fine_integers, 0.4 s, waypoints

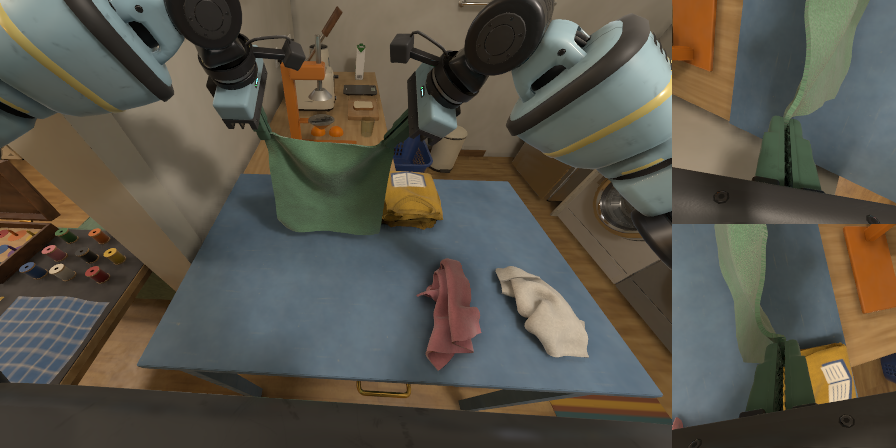R 598 -80 1118, 39 42 -82, 91 -1 42, 4. L 596 162 1128, 43 0 -90, -90 0 -43, 2. Base. Head 3 48. Camera 182 4 1334, 67 3 -74, 5 -100 0
59766,-7954,111784,20260,22046,9337,440,59557,16199,112767,-19727,19811,-4499,249,0,0,0,521,8384

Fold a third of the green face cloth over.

59762,-7954,111789,20255,22047,9339,654,59552,16196,112775,-19713,19825,-4496,0,12,-22,1,524,8383
